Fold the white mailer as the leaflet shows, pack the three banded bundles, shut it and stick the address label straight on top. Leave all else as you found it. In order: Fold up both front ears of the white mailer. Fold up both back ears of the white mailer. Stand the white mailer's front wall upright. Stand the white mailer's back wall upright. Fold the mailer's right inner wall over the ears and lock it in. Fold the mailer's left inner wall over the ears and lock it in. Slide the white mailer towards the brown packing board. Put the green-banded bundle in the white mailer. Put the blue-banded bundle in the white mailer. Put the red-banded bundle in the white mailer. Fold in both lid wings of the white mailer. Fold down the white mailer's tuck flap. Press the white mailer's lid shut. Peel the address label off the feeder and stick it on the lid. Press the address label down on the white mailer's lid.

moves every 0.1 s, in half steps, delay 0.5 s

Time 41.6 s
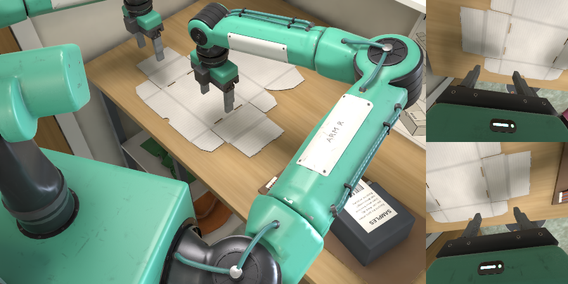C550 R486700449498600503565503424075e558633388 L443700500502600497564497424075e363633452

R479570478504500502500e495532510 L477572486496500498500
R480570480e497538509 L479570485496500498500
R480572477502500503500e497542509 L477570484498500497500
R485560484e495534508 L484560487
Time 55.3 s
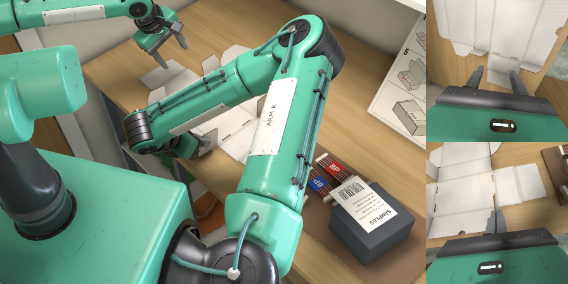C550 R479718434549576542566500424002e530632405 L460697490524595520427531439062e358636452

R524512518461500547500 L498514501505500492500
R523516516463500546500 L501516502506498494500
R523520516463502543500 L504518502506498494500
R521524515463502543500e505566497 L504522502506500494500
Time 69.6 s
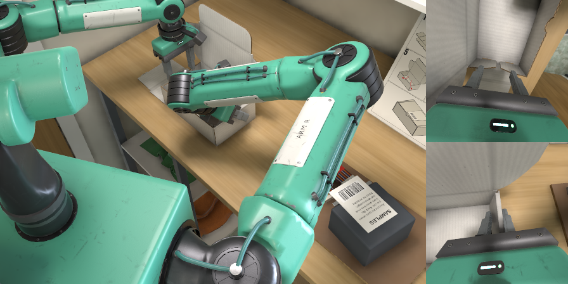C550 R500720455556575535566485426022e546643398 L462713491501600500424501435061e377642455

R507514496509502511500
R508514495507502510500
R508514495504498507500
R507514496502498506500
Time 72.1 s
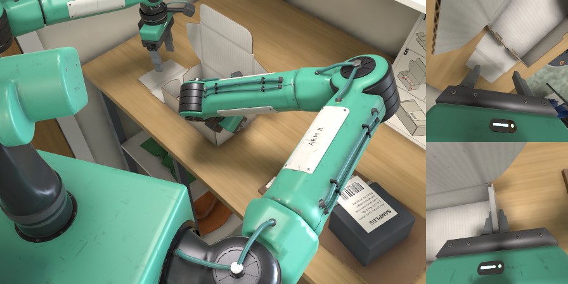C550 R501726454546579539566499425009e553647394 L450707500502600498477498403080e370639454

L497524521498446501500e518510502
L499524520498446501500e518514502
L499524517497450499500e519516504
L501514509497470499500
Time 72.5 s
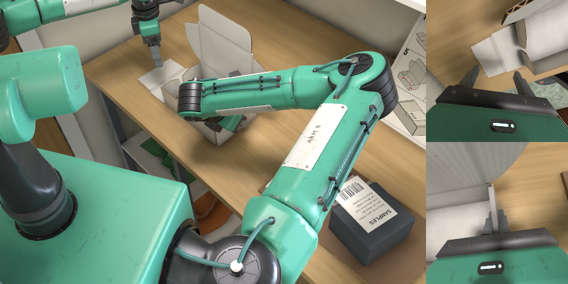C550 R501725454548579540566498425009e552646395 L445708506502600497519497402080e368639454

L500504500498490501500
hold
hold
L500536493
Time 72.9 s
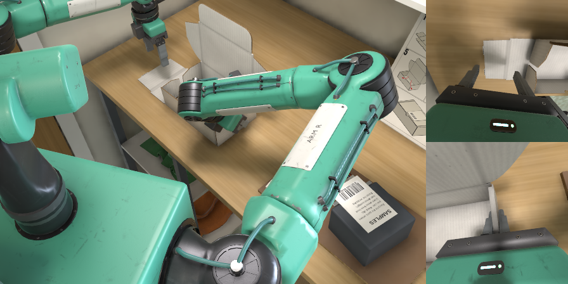C550 R501725454548579539566497425009e552646395 L444714511503600497558495418080e371641455

L500570486502498499500
L501566487
L503540493
L506520494
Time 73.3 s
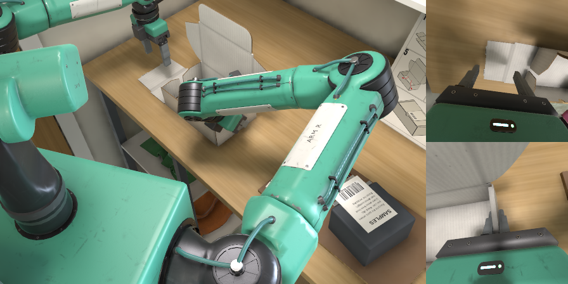C550 R501725454548579539566497425009e552646395 L444715512503600496565495424080e372642455

L507510493
L510502489
L512500485
L510498486e510494501
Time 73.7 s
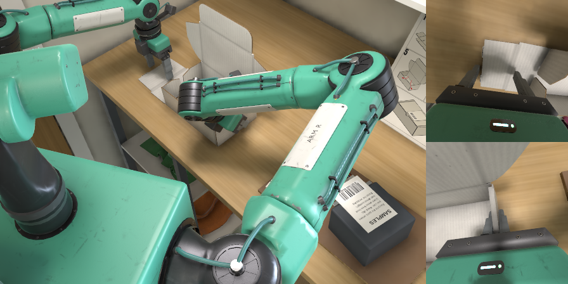C550 R501725454548579539566497425009e552646395 L444727510504600496565495425080e371648455

L510496489e510496501
L510488489
L510482489497500499500
L510476486
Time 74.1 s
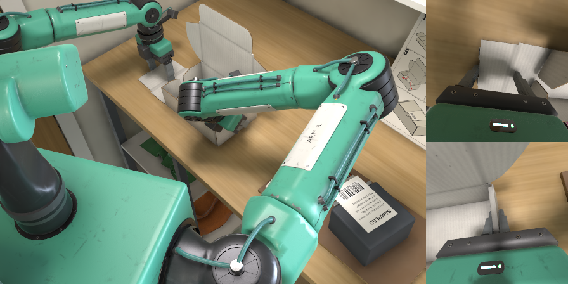C550 R501725454548579539566497425009e552646395 L445729509503600497566496425081e372649455

L512472485
L515468483
L517468482
L519468478
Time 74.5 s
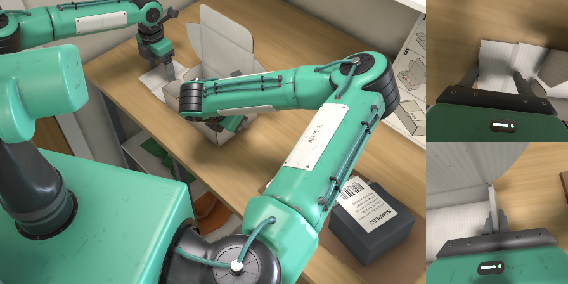C550 R501725453547579539566497425009e553646395 L445727509503600498566496425081e372648455

L521466474
L525456472e508476497
L525444469496502498490
L530438466494502494500
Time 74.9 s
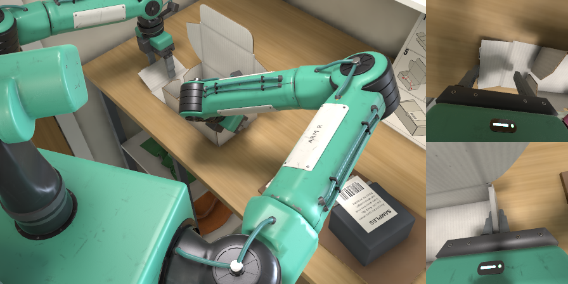C550 R501725453547579539566498425009e553646394 L446721507502600498566497425081e371645455

L531442463489500490483
L531448463484500487500
L526460471484500482481
L500472512496496469500e458510498
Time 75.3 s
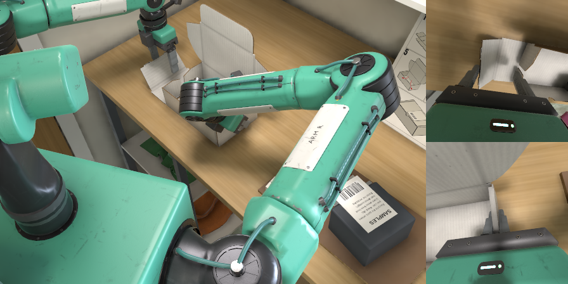C550 R502725453547579539566498425009e553646394 L450712503503600497566496425080e372640455

L472482552510490457495
L454494576519488456500
L449508583522486460497
L451516587523486461500
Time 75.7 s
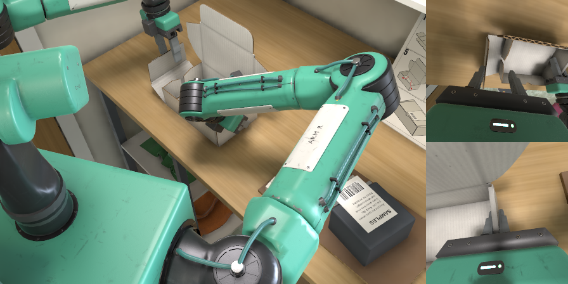C550 R501725453547579539566498425009e553646395 L457700495510599488565484425045e371636454

L452520584523486461500e441552486
L461534568520488468500e455550486
L473552551517490475500e471554488
L491576527514492481500e486558493
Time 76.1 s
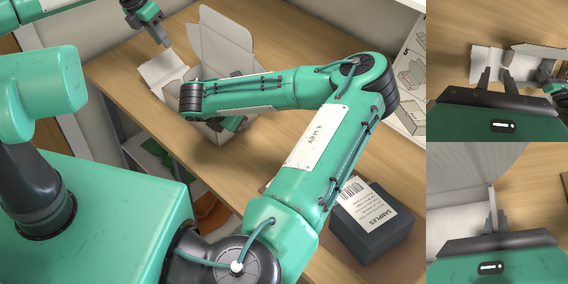C550 R501725453547579540566498425009e553646395 L450698507539592498563472428028e357641453

L508584505510494489500e497552495
L525554476e506526501
L540506455502500499510
L544472447
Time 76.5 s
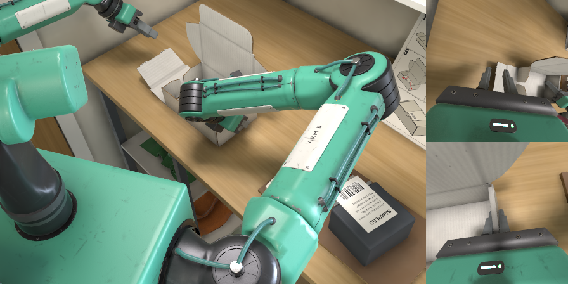C550 R501725453547579540566498425009e553646394 L441705524561578516562466429028e343651449

L543460448500500500510
L542458451
L542464451
L544472450
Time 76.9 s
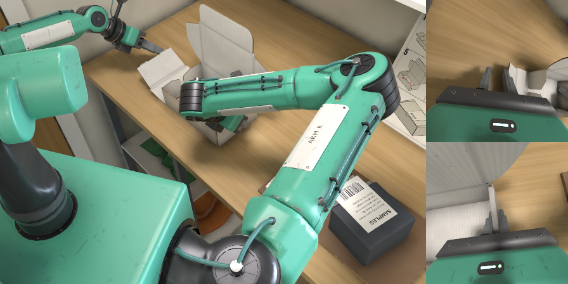C550 R501725454547579539567498425009e553646394 L444718523565572522562466429028e341661448

L543482448e519472507
L544490447
L544496450
L540506452
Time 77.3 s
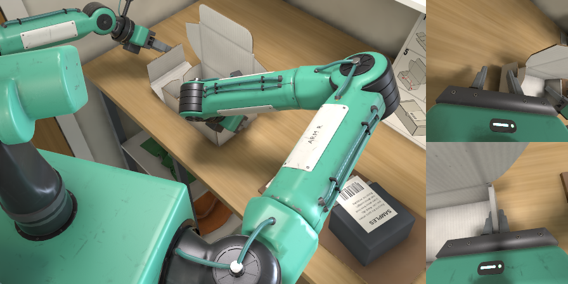C550 R501725454547579539567498425009e553646394 L452710513566572523562466429046e340655448

L537514457
L529522464
L524528470e522506507
L512532482502502503500e518500505
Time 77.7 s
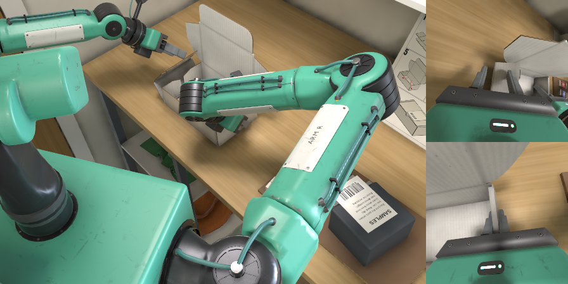C550 R501725454547579540567498425009e553646394 L462706502566572523562466429046e343649449

L506532491506502506500e515502505
L503530493512500511500
L501530494516500518496
R503506501 L501528497521500522500
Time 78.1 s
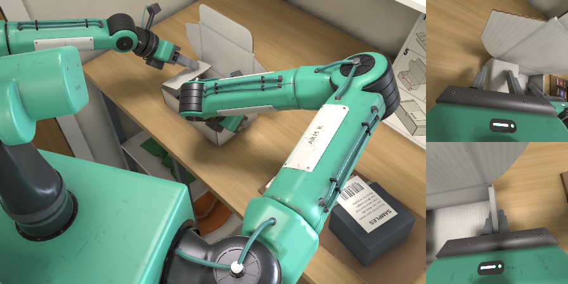C550 R501725454547579539567498425009e553646394 L469709494566572523562466429046e347648451

L502528499525502524490
L498524504526502526500
L498524501526500526490
L496518505525500524492e540494507
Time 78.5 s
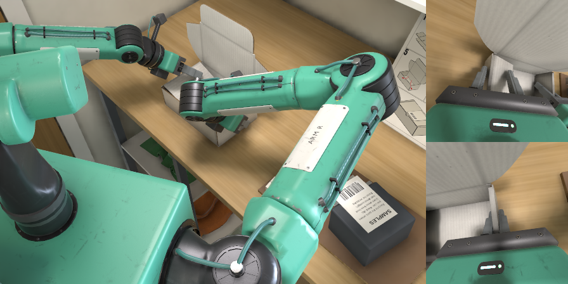C550 R501725454547579539566498425009e553646394 L470715492561573529564475427045e350647452

L500518500521502522490
L500512500513500513490
L499512498504500507490
L502512496502500503490
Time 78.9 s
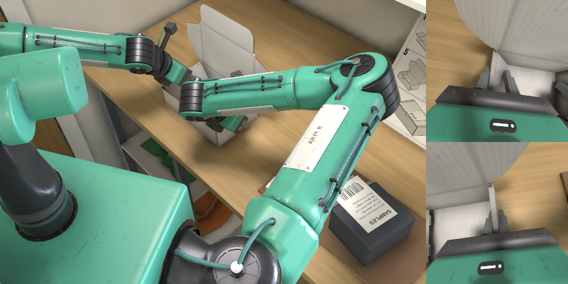C550 R502725453547579539566498425009e553646394 L469719494547576544566503425026e356646453

L502512496499500503490
L505512492494500499492
L505512492487500492493
L505512492483500489493
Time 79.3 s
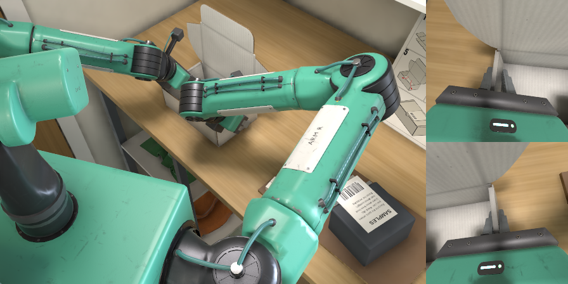C550 R502725453547579539566498425009e553646394 L468720495539574554565519426022e361644454

L504512495485500488494
L504512495487500492495
L502512496491500494500
L502512496493500497500
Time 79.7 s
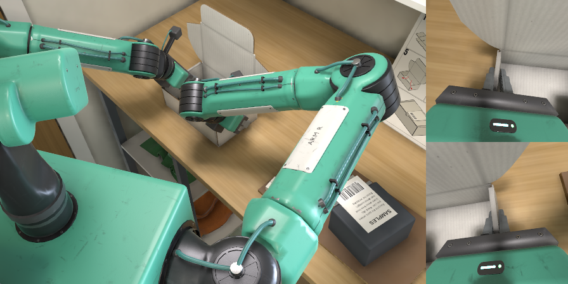C550 R502725453547579539566498425009e553646394 L468720496542575551565515425013e360645453

hold
hold
L502522496497502499507
L502532496498502501500e512514504
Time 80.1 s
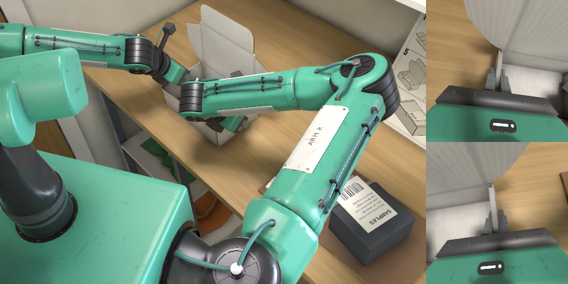C550 R502725453547579539566498425009e553646394 L468720495549576543566501425008e356646453

L502540496e512516504
L502544496
L502544496
L502544496497500502507
L501540494
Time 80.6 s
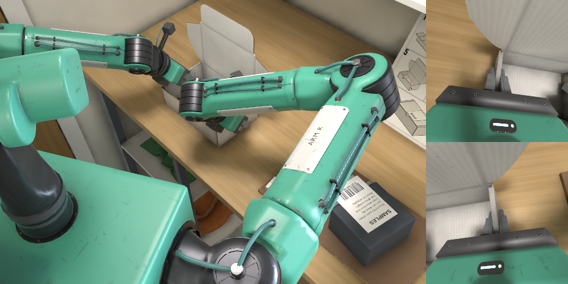C550 R502725453548579539566498425009e553646394 L468720495549576543566500425009e356647453

L502540496
L502540496
L503536498
L503520498
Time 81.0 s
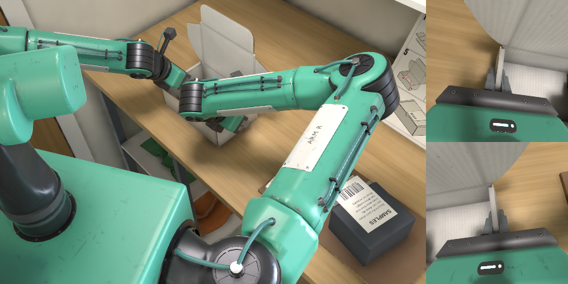C550 R502725453548579539566498425009e552646395 L468724495549576543566501425010e357648453

L503504498
L503500498
hold
hold
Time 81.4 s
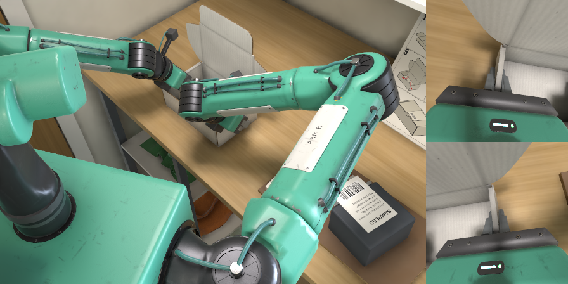C550 R502725453548579539566498425009e552646395 L468725495546578542566501425010e358648453

R504498502505500497500 L503492498
R506490498508500497500 L507486493
R522490479506500498500 L524488475e511500502
R537494454 L539492453e528502506
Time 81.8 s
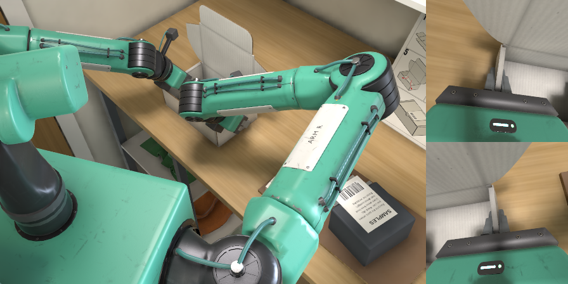C550 R502725453548578540566498425009e553646395 L468725495546578542566501425010e357648453

R546496446 L548494442e540504507
R548498445 L548496442e538506507
R546500446 L547498443499502498500e542510506
R546498446 L547496443e539508505
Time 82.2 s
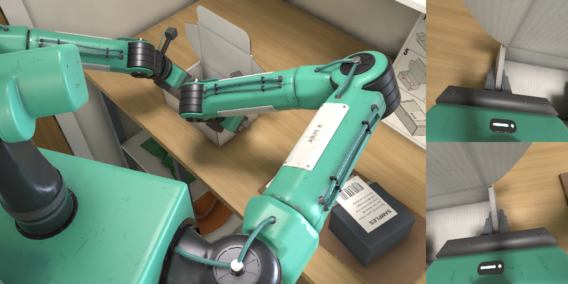C550 R502725453549577541566499425009e553645394 L468724495547577542566501425010e357648453

R545500444 L546500442e541510504
R543498448 L543498446
R525498469 L526498466
R508498490 L508498487
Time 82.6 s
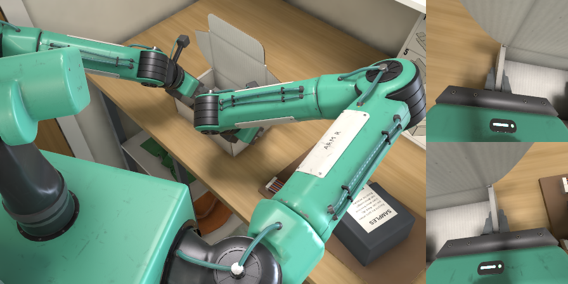C550 R512724443549577542566499425009e563644386 L477724484547577543566501425009e364649454

hold
hold
R498498501501500502515 L499498498499502498515
hold
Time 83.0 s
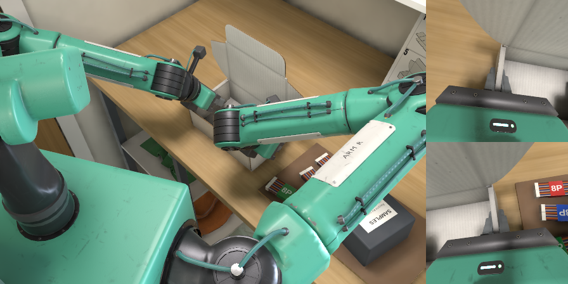C550 R522724431549577542566499425009e573643376 L487724473548577543567501425009e374650455

hold
hold
hold
hold
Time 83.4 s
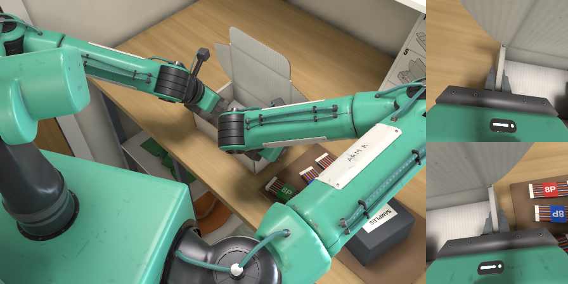C550 R523724430549577542566499425009e574643374 L489724472548577543566501425009e375651455

hold
hold
R497492495498500501506 L495492496498500501505
R486454485492500510500e506468487 L485458488492500510500
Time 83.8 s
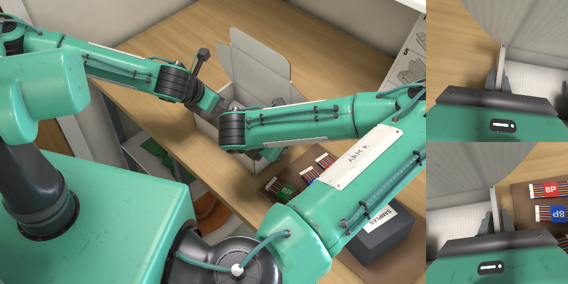C550 R523724430548577542566500425024e574643374 L489724471548576543566501425009e375651455

R473414477484500520509e514444470 L471422478486502519505
R473394473479500526500e518442457 L460408471484504523500
R478400476478500524500e518452457 L450418471484510523500
R486436490487500516500 L431434475489522519500
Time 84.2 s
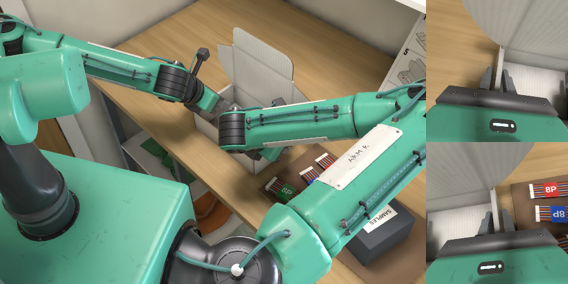C550 R523724430548577542566500425024e574643374 L489723471549576542566500425024e374651455

R493480497494500506500 L412452479496532517504
L400460479498538516500
R499498498 L399460477498540516500
L399462477498540516500e411486470
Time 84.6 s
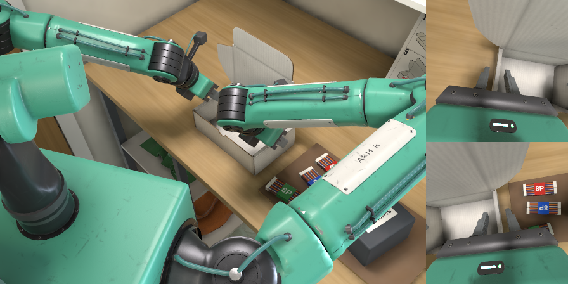C550 R519709426538586534566500425039e577633368 L483710468540585535565501424034e372637454

L405464478500538514500
L441478486499524510500
L480492494
hold
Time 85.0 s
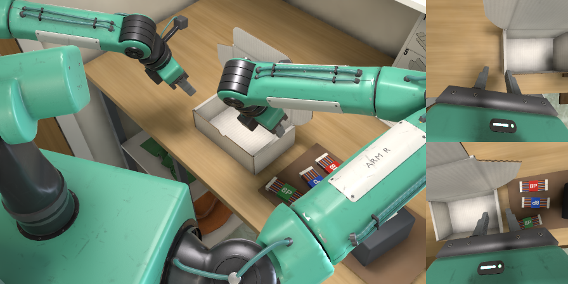C550 R517701425532591528566500425039e578630364 L466698463534591522547504412038e355630450

hold
hold
B497505492
B491514477
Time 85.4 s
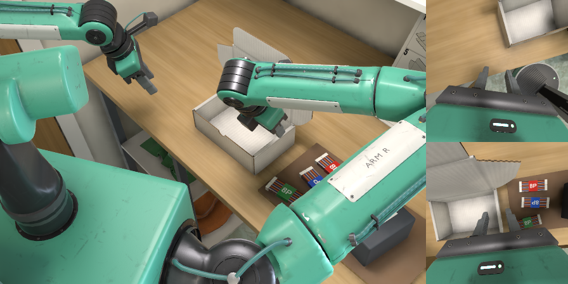C550 R517701425532591528566500425039e578629364 L447691459531594514522507403038e339628444

B485524462
B480532450
B476539439
B475542434
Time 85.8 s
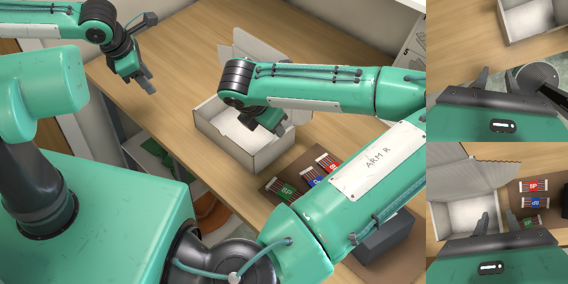C550 R517701425532591528566500425039e578629364 L447691459530595513522506403038e339627444

B475542433
B476541434
B478537441
B481531451
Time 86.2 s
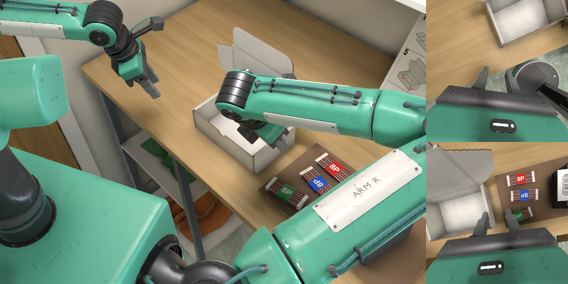C550 R517701413534591524558500418039e571629346 L452691454531595510511507401038e342627451

B486522465
B492512480
L503500498500502500500
hold
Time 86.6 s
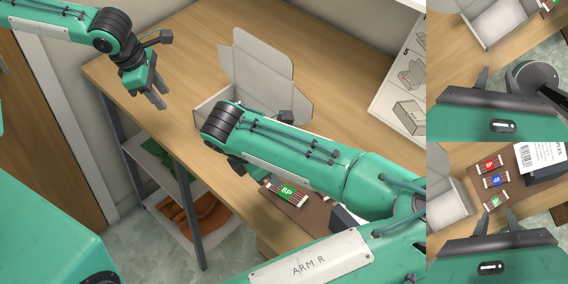C550 R513701390539591517540500408039e553629314 L457691444532595503491507401038e350627463

L501498497500500500500
hold
hold
hold
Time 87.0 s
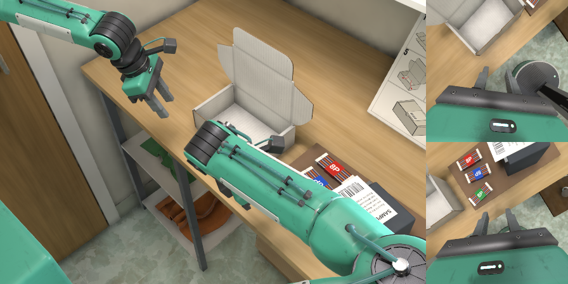C550 R508701378541591512529500404039e540629298 L459691438533595500480507402038e355628469

hold
R506498542499526510509
R511496586500554522517
R511496605500564526500
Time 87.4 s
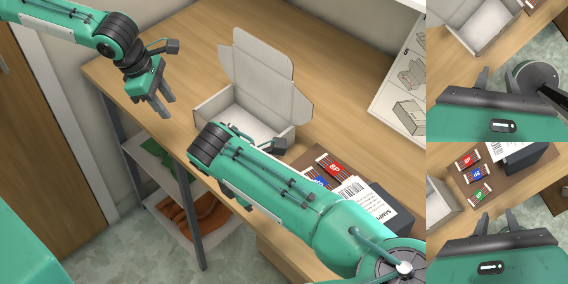C550 R509701378540591512529500404039e540629298 L460692438533595499479506402038e355628469

R514498598501564523504e477516589
R528508568502564518500e482518564
R542520535504566514500e495528529
R551548491504566507500e508536497
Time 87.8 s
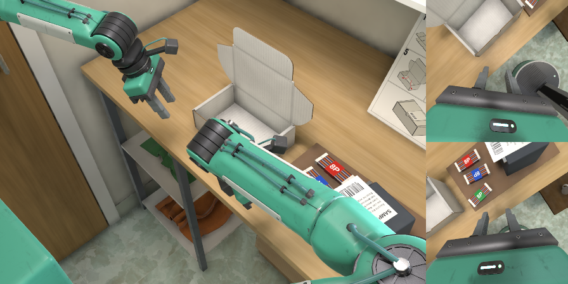C550 R510701382539592509522501402048e539630302 L460691438533595499479507402038e355628469

R550566463501562502500e513536480
R529546467500538500500e511530481
R510514486e505512492
hold
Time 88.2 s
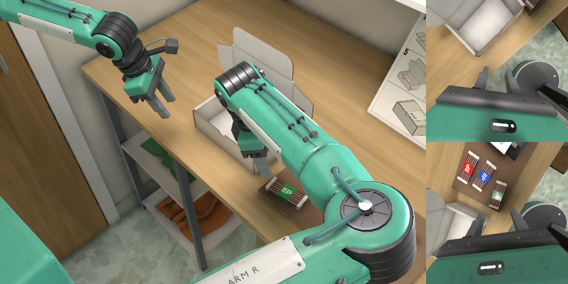C550 R514701402522597493472500404060e535633319 L460692438533595499479506402038e355628469

R497498499502500499500
L499498498
hold
hold
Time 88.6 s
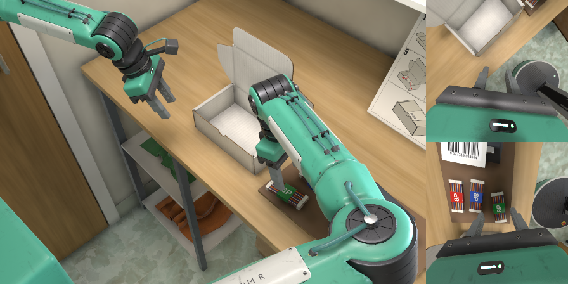C550 R523712398515598487436499424060e537640317 L460691438533595499479506402038e354628469

hold
R501496497
hold
hold
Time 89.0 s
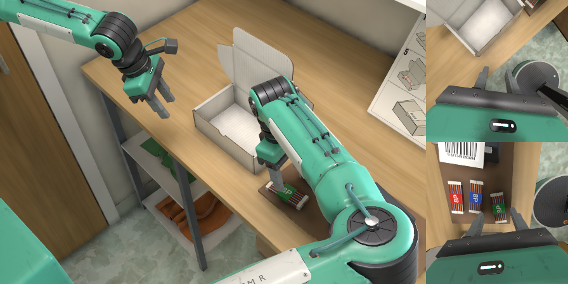C550 R523712398515598487435500424060e537640317 L460691438533595499479506402038e354628469

hold
R493530497
R491562497500502500500
R493564497
R498548497
R498526497
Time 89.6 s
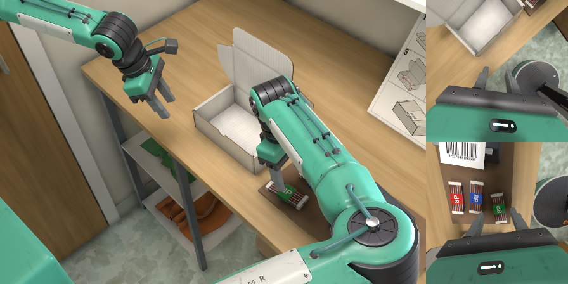C550 R523712398515598487435500424060e537640316 L460691438533595499479506402038e354628469

hold
hold
R499498498500500500465
hold
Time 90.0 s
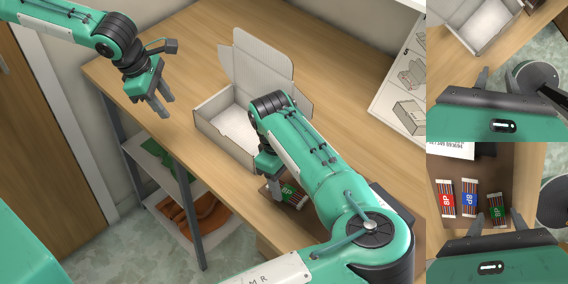C550 R522722398515598487434500424060e537646318 L460691438533595499479506402038e354628469

hold
hold
hold
hold
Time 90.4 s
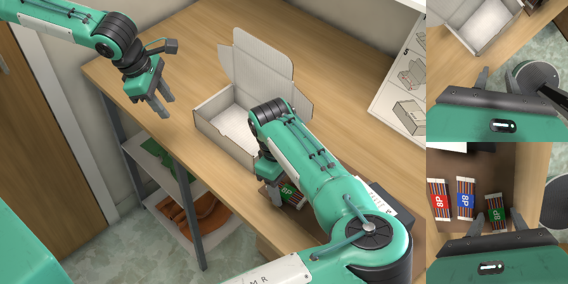C550 R522726398515598487434500424060e537648318 L460691438533595499479506402038e354628469

R497450499e499472498
R495404503500494500500e496448498
R483390521500472500500e489444512
R467406541500450500500
R461432561499434498500
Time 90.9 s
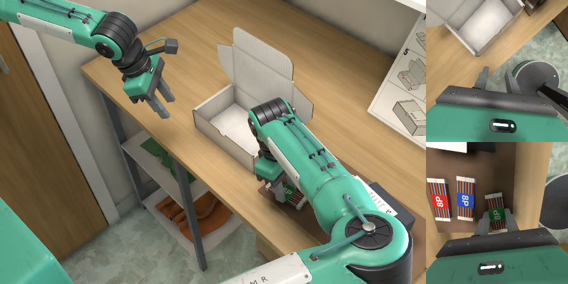C550 R522726398515598487434500424035e537648318 L460691438533595499479506402038e354628469

R461460576499426498500
R464482591501422497500e469498566
R467496600502420499500e465508571
R469502603501420502500e461518573
